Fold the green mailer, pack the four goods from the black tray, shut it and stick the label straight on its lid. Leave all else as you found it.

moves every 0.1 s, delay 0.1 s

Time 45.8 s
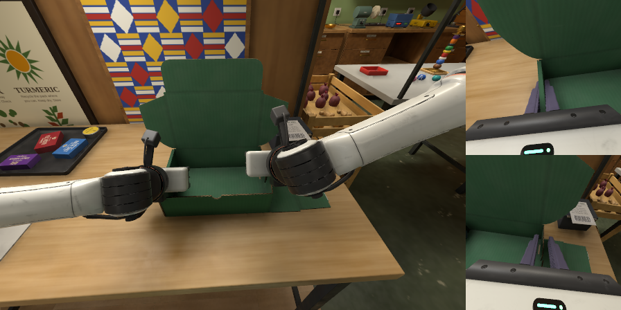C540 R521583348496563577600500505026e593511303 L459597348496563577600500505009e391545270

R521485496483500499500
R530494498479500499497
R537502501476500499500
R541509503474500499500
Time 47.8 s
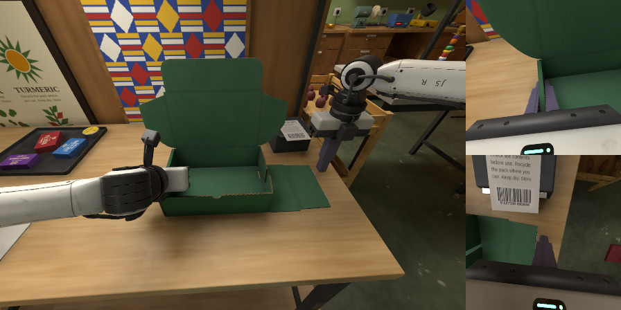C540 R565597350500600500600500504000e612520292 L459597348497563577600500505009e391544270

R493510501
R488503500
R490500500
R493495499500500502500
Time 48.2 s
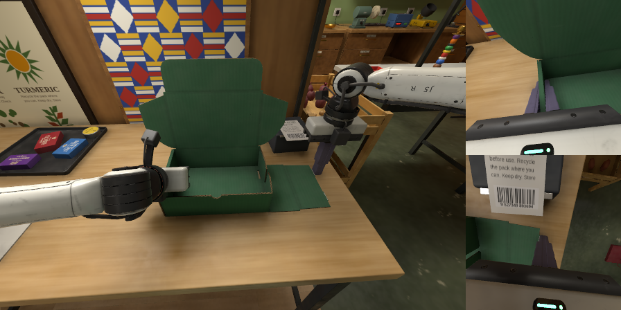C540 R563600350501600500600499504000e611521294 L459597348496563577600500505009e391544270

R491484499501499505500
R488474499502499508500
R484473500504500512500
R482477499506500516500
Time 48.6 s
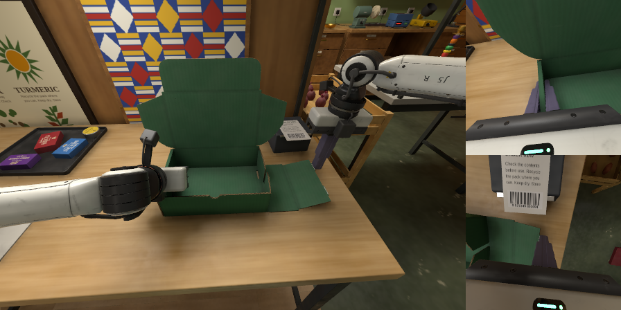C540 R560592350494600503600506504000e612520292 L458597348496563577600500505009e391544270

R480482499507501518500e520505479
R480487499506501519500
R479490499506501519500
R481492499505502517500
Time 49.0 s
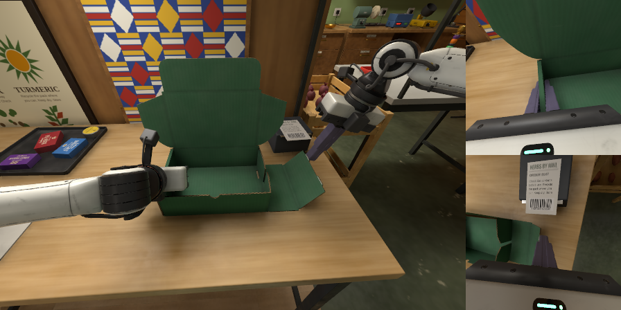C540 R553584350470594513595530504000e620522284 L458596348496563577600500505009e391544270

R487496499503502511500
R495498500
hold
hold
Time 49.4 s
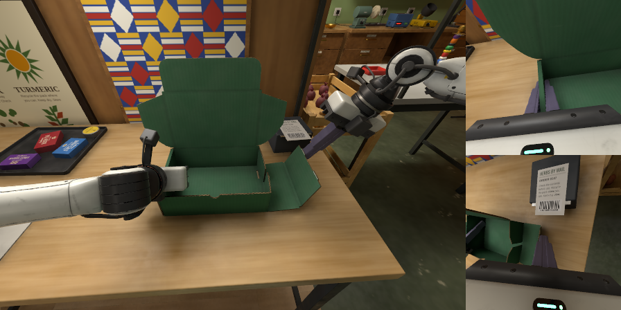C540 R549583349458589517591542504000e624526279 L458596348496563577600500505009e391544270

R492510501503501503500
R486519501507503504500
R488521500510506504500
R491516500512507505538
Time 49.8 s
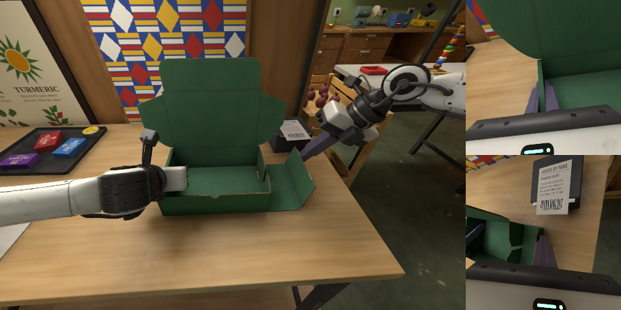C540 R545587350456586525589545504000e625528278 L458596348496563577600500505009e391544270

R490502499510506508500
R487487499506503510540
R482481499503501509540
R477482499501501506531
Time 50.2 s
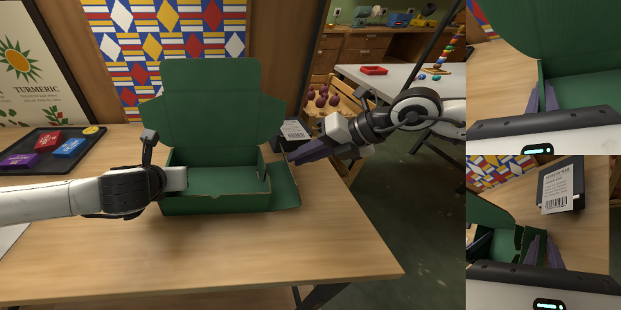C540 R541586349449576539584554504029e630532271 L458596348496563577600500505009e391544270

R473486499
R471490499500500500485e488485519
R471495500501501499500
R473499500503502497481
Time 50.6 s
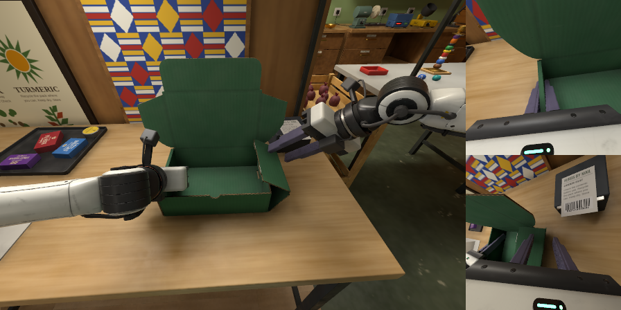C540 R529580349447574541582557503050e627529276 L458596348496563578600500505009e391544270

R478502501506503493500
R484504502508504490500
R490505502508504488500
R494507502509504486500
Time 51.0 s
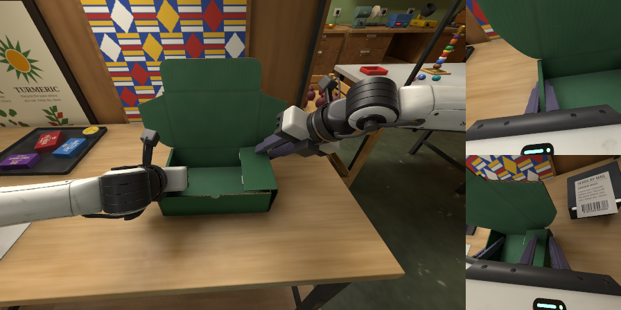C540 R520580349458575551588547504031e619522285 L458596348496563578600500505009e391544270

R497508503509504485500
R499510503509503485500
R500512503509503485500
R500514503509502485503e466490521
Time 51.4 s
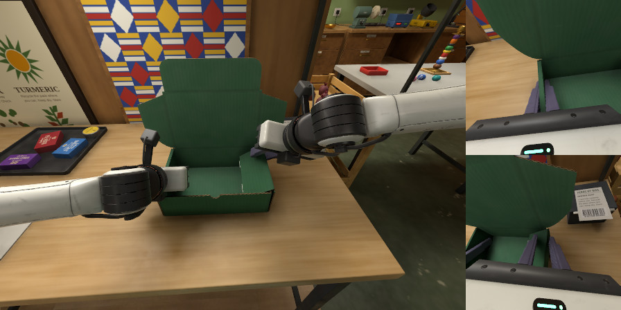C540 R518582350477573564596527505031e608517295 L458596348496563578600500505009e391544270

R499516503508502486500
R500519503506502487500
R500522503505501489500
R500522502504500491468
